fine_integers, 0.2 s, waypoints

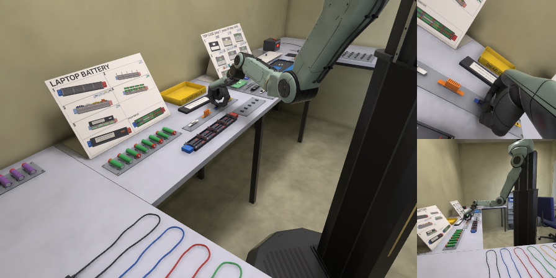R 287 -597 777, 1 0 -100, 63 -78 1, 0, tips 22 44 129, 25 66 131, 8 52 86, -13 49 76. Base. Camera 509 555 1334, -13 -84 -54, -99 16 -2
28656,-59724,77675,29573,10490,86,0,2222,4374,12865,2486,6556,13090,783,5197,8605,-1334,4888,7634,0,0,0

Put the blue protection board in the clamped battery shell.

28974,-59040,79256,29652,10517,37,0,2314,4876,12592,2572,6053,12835,783,5197,8205,-1334,4888,7334,1,0,3
